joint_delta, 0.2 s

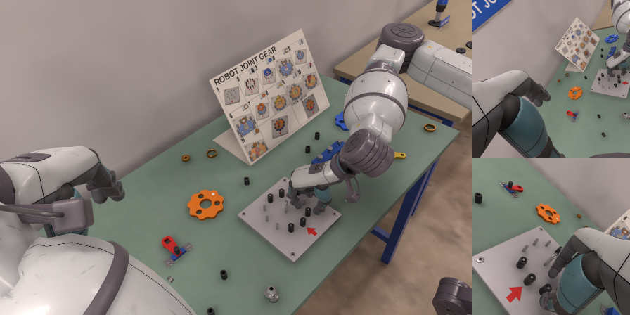R joints 133 24 -92 127 59 -92 97, 598 95 52, 0 -1 -100, 99 10 0, 17, tips 21 31 153, 23 83 155, 9 55 82. L joints 149 60 -56 61 104 -115 -35, 670 560 479, 0 0 -100, -61 79 0, 119, tips 21 14 152, 30 -130 154, 6 -130 154. Torso joints 279. Base. Camera 380 644 820, 45 -56 -70, -83 -55 -9

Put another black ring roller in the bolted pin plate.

R517513510461522524449503t500499500i500503500m500500507 L501498500497499499500500 T499 B500500500
